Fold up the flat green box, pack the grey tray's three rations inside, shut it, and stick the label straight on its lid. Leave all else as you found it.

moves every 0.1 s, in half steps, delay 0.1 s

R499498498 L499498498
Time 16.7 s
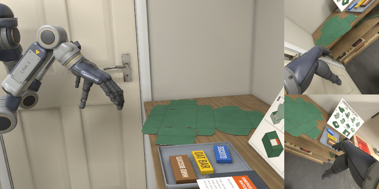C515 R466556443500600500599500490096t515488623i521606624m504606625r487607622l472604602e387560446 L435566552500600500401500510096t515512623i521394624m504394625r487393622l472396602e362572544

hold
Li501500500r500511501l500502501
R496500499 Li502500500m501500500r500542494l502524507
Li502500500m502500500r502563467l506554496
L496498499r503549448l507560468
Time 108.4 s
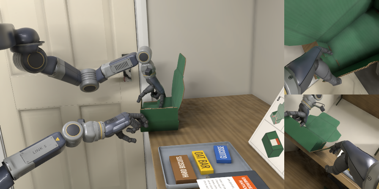C515 R491593475568567530562426527051t515514624i523578625m506581626r490540566l479539559e385601401 L503593552456589510410457490096t517510622i523403627m506394625r490460566l479461560e433563563

R506456522488498528500 Li495497499
R506454531487498532500i501502500 Li495496499
R508456533485498531500 Li495496498
R511458534485498531500 Lt498498500
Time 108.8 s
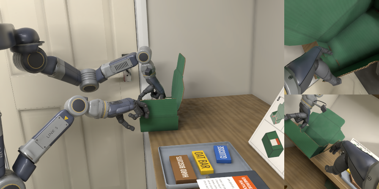C515 R491584480551583523576444533050t515514624i524580625m506580625r490540566l479539559e399602411 L503593552456589510410457490096t517509622i523403627m507393625r490460566l479461560e432563563

R513460537485498531500 Li494494497
R514460541485500531500 Li494492496m503492500
R514464541488500530500i500501500 Li494490496
R509476527492500521500 Li494489495
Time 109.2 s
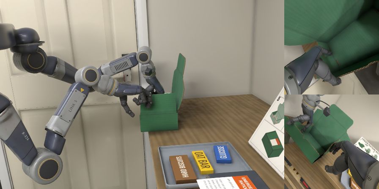C515 R493575488531594514586466539051t515514624i524580625m506580625r490540566l479539559e421595427 L503593552456589510410457490096t516509622i523403627m507394625r490460566l479461560e432563563

Li494487495
Li494486494
Li494484494m502492501
Li494484493
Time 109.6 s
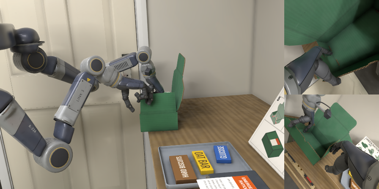C515 R493573491525596512587473540051t515514624i524580625m506580625r490540566l479539559e428590434 L503593552456589510410457490096t516509622i523401627m507393625r490460566l479461560e432563563

Li494484493m502493501
Li494485493
Ri500499500 Li494485493
hold
R503500503499496502500 Li493485492
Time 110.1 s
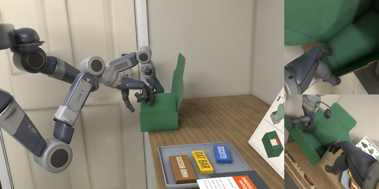C515 R493573491525596512587473540051t515514624i524580625m506580625r490540566l479539559e428590433 L503593552456589510410457490096t515508622i524396625m506393625r490460566l479461560e432563563

R511498511496484507500
R522498518492474512500 Lt500500501
R525498521492468514500
R523500523492468514500i501503500 Li492486493m504493500
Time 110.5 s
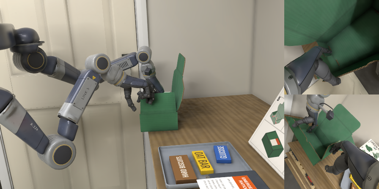C515 R495573493519598511584478550049t515514624i523577625m506580625r490540566l479539559e432587435 L503593552456589510410457490096t515509622i524395624m506393625r490460566l479461560e432563563

R520502524490468514500i501505501 Lt501498500
R520506524491468512500i501507501 Lt501498500m504494500
R519510522494468507500i501507501
R516514517497466503500i501507500
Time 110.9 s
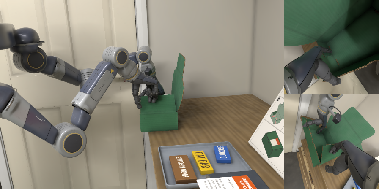C515 R500573498506600506568492573049t515514624i523577625m506580625r490540566l479539559e441578438 L503593552456589510410457491096t516509622i525392624m506393625r490460566l479461560e432563563

R515516512498464501500i501506500 Li491489494
R516518509500464500500i501505500 Li491490494
R516520509500464500500 Lm505495501
R516520509500466500500 Li491491495
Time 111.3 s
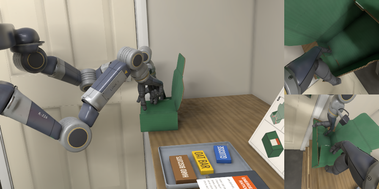C515 R503576500503600506549493587051t515514624i524581625m506580625r490540566l479539559e444576438 L503593552456589510410457491096t516509622i525392623m506393625r490460566l479461560e432563563

R517522507500466500500i500502500
R517524505500464500500 Li490491495
R518526503500466500500i500501500
R516528502502472501500i500499500
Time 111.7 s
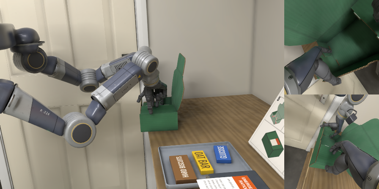C515 R506581502501600507524493597051t515514624i524582625m507579625r490540566l479539559e448572437 L503593552456589510410457491096t516509622i525393624m506393625r490460566l479461560e432563563

R513536497502482501500i499497500 Li490492495
R511540497502492501500m499504502 Lm505495501
R507526498 Li490493496
R502512499500500500500t499502500i500499500
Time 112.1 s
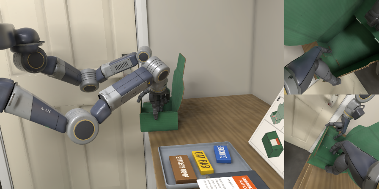C515 R509587502500600509509491599052t515513624i524580625m506579625r490540566l479539559e450570436 L503593552456589510410457491096t516510622i525393624m506393625r490460566l479461560e432563563

Li489493496
hold
R500504500
Rm500499500 Li489494496
hold
R500504500498500499500t500501500i500496500
R501508498492500500500i500495500 Li489494497
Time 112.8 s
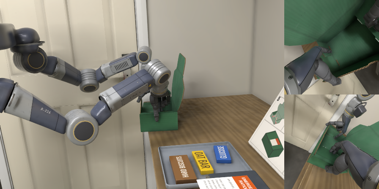C515 R509588502500600509508491599052t515514624i524579625m506581626r490540566l479539559e450570436 L503593552456589510410457491096t516510622i524393624m506394625r490460566l479461560e432563563

R499512496485500502500t500501500i500495500
R499514496483500502500t500506499i500498499m500497499 Li488495497
R500514494485500502500t500507499i500497499m500496499r500500499l500500499
R500512494485502502500t500507499i500497499m500496499r500500498l500500498 Lt499498500i488496497
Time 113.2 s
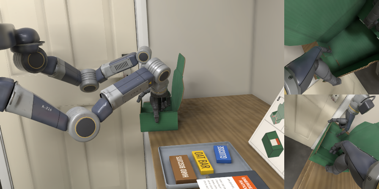C515 R509590501500600500508500600045t515517624i524576625m506579625r490540566l479539559e451568437 L503593552457590510410457491096t516510622i524393624m506394625r490460566l479461560e432563564

R500512494485502502500t500505500i500497500m500496500r500500497
R501508496489500501500t500504500i500497500m500496500 Li488497497m506494500
R501506496494500500500i500497500m500496500 Li488497498
R500504494494500500500t500503500i500496500m500496500l500500499 Li488498498
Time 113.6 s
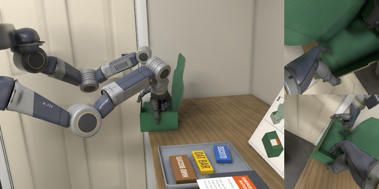C515 R509592500499600490509510599036t515523624i523573625m506575625r490540563l479539557e452565438 L503593552457590510410457491096t516509622i524392623m506394625r490460566l479461560e432563564

R500504494t500503500
R501504496496500501500t500503500i500496500m500496499 Li488499498
R501504496496500501500t500503500i500496500 Li488500499
R499502496496500501500t500503500i500496500m500496500 Li488503500
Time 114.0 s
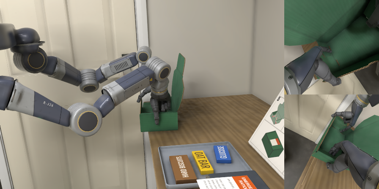C515 R509592499498599487509513599031t515526624i524570625m506573625r490540563l478540556e453565438 L503593552457590509410458491096t516509622i524392623m506394625r490460566l479461560e432563564

R500502494496500501500t500503500m500497500 Li488504501
Rt500503499i500496499m500496499 Li488505501
R501502496498500499500t500503499i500495499m500496499 Li488506501
Li488507501
